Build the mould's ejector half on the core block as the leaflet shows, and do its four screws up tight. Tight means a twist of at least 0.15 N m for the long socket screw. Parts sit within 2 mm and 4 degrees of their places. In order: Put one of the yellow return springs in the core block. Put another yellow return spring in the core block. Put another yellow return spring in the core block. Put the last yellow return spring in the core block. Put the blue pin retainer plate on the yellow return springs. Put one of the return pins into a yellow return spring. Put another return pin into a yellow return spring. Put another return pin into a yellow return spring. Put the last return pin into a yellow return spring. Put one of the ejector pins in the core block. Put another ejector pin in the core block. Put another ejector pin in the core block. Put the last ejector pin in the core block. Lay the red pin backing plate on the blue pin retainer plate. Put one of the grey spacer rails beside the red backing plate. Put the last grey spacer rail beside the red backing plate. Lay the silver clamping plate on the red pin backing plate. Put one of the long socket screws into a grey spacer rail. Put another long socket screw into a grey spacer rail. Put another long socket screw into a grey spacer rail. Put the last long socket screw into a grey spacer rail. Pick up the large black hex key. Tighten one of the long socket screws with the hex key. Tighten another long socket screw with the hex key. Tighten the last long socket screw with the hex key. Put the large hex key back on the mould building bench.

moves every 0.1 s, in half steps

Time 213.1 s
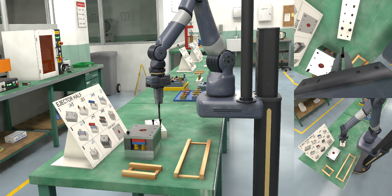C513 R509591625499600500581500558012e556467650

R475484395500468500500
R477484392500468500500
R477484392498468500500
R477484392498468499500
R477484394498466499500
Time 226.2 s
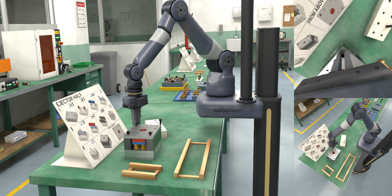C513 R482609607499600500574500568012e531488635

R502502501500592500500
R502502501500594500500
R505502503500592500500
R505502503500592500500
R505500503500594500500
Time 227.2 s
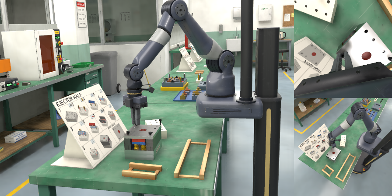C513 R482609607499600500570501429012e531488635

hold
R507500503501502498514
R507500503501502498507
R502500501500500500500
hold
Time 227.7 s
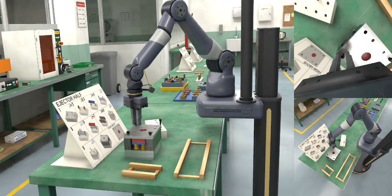C513 R483610607500600501570500428019e531488635

hold
hold
R502476501500498500500
R503458503500492500500
R511460514500480500505
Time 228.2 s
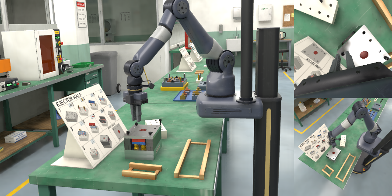C513 R483605607500600501572500430019e533485636

R520472526500470500500
R530486540500466500500
R536502549500464498497
R539508554500462498500
R542510556500462500500
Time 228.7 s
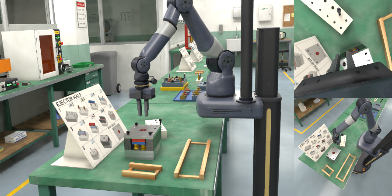C513 R492603620500600500592500460021e538479642

R544510557500464500500
R542510556500464500500
R542510556500464500500
R542510556500464500500
R542510556500464500500
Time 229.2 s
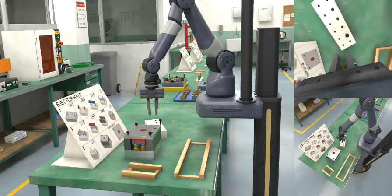C513 R503606635499600500600501493021e541475649

R541510554500462500500
R536516547500464500500
R530522540500466498500
R518526525501474498500
R509524512502482500500
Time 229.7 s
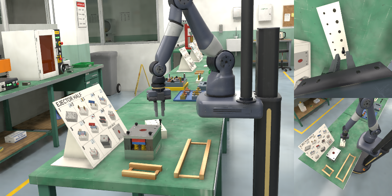C513 R510611645500600500598500522021e540475654

R505514503
R502504501500498500500
hold
R500498502
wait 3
R498500500
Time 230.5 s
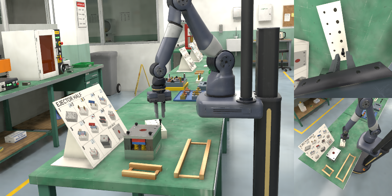C513 R510613645500600501597500525021e539476653

hold
hold
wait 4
R504506501
R505514503
R505518503
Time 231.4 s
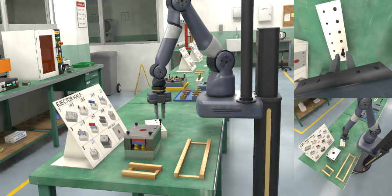C513 R510615645500600501597500525021e537477653

R502514501
hold
hold
R500500502498500500479
hold
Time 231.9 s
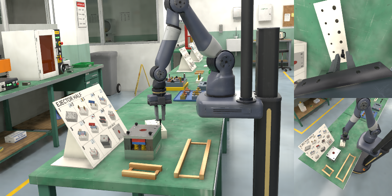C513 R510617645500600500597500525017e535478652

hold
hold
hold
hold
R502474500
R502446500500498500500
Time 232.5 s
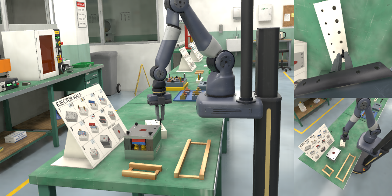C513 R510615645500600500597500525012e537477653

R501428494500490502500
R498422484500480500500
R495434460500470500500
R491452436500464500500
R490462422500462500500
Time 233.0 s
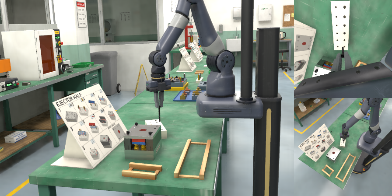C513 R509598636499600500589501545012e552468653

R489464418500464498500
R489464418500462498500
R489466418500462500500
R491466418498462500500
R492468420498462500500
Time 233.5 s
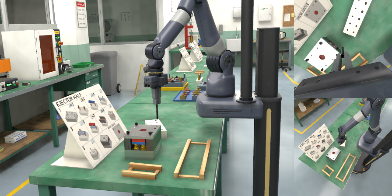C513 R506588613500600500567500574012e555469645

R493484434500464500500
R494502448500466500500
R498522472498476499500
R501534494498490500500
R500526502
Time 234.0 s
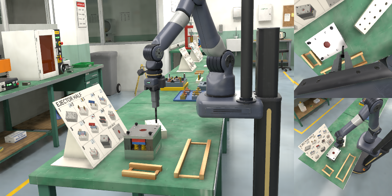C513 R505590601500600500547500588012e552472638

R500508502500498500500
hold
hold
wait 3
R504502501
R506504501
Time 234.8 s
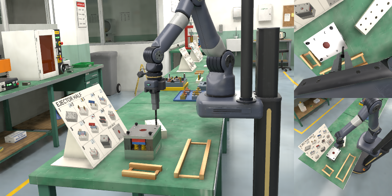C513 R505592601500600500546500589012e551473638

R504506501
R500506502
R500508502
R502514501
R502532501
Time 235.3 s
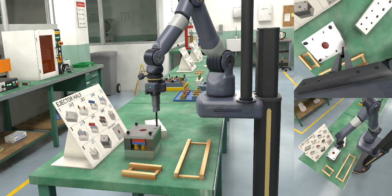C513 R505594601500600500546500589012e550474637

R500550502
R500558502
R502554501
R502540501
R503522503
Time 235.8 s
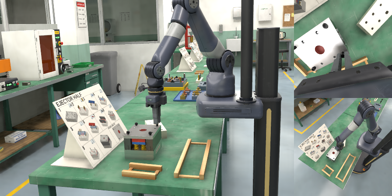C513 R505608601500600500546500589012e543480631

R501508504
R500500502
hold
hold
R500500502500540500500
R500500502500578500500
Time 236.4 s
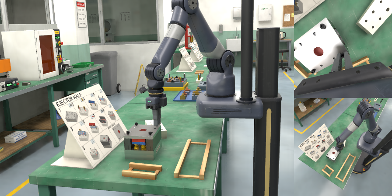C513 R506609601500600500556500583012e543481631

R500500502500590502500
R500500502500590502500
R501500504500592500500
R503498503500592500500
R503498503500592502500
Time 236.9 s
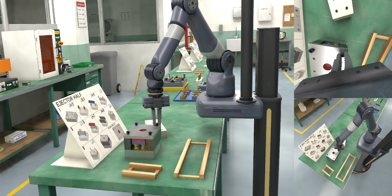C513 R505609601500600500599500511012e542481631

R503498503500592500500
R505498503500592500500
R505498505502584500500
R505498505502552500500
hold
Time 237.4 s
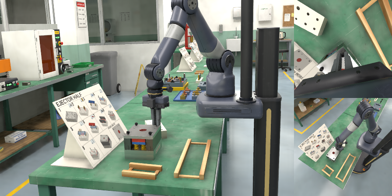C513 R505609601500600500580500441012e542481631

hold
R507498503
R507498503500500498514
R507498503500500498508
hold
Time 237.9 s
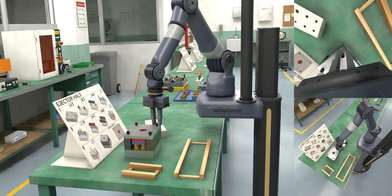C513 R505609601500600500579500439022e542481631

hold
R500500502
hold
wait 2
R502478501500496500540
R501460504500492500540
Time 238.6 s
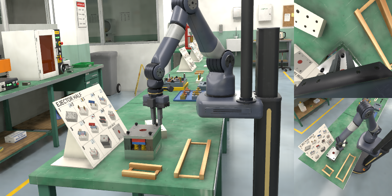C513 R505609601500600500580500440020e543480631

R504458516500482502540
R507470529500470500534
R509484545500464500500
R512498559500464500500
R513504563500464500500
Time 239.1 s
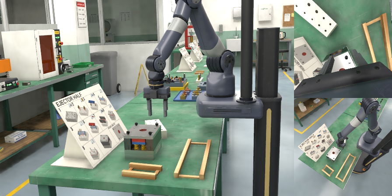C513 R507601609500600500592500461062e548474639

R513504565500464500500
R514506567500462500500
R514506567500462500500
R511506565500464500500
R509506566502464500500
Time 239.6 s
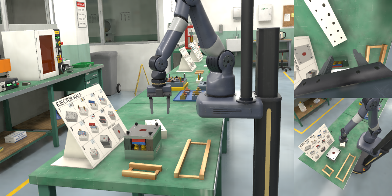C513 R510603628500600500600500498064e548472647

R507506566502464500500
R505506565500464500500
R503508567500462500500
R503508565500462500500
R500508564500464500500
